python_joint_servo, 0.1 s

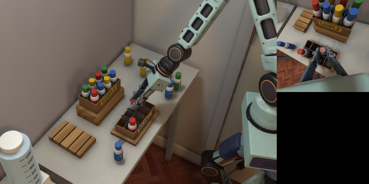R joints 57 37 39 132 4 -6 -48, 496 -89 103, 51 15 -85, 28 -96 0, 23. Torso joints 371. Camera 373 817 1153, 8 -67 -74, -99 -15 3
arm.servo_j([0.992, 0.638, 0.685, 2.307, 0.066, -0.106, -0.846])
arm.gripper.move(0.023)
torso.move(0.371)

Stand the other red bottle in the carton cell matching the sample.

arm.servo_j([0.990, 0.640, 0.682, 2.307, 0.066, -0.109, -0.846])
arm.gripper.move(0.038)
